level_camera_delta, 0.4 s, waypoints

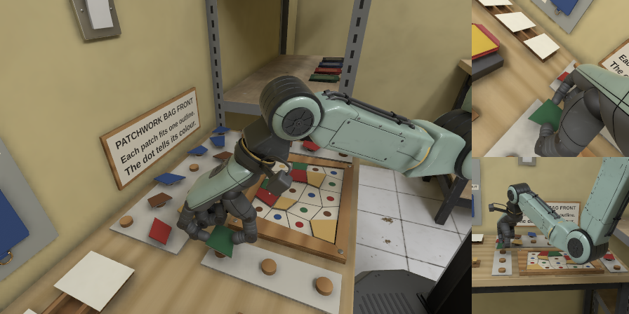R -41 363 303, 8 99 -9, -98 9 18, 23, tips 22 26 130, 23 84 130, 8 53 79, -13 50 71. Base. Camera 384, -2 53 85, 100 4 0

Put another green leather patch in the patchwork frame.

R548492527499455500485t501507497i501493498m500501497r500501497 B500500500
